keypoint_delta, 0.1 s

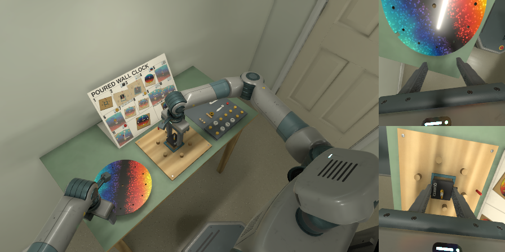R 5 932 592, 0 100 0, -71 0 71, 55. L -249 919 228, 0 100 0, 95 0 -32, 80. Base. Camera 980, 7 81 58, 100 -8 0

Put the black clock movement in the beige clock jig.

R500502500491501509508501492 L500500500500500500500500500 B500500500
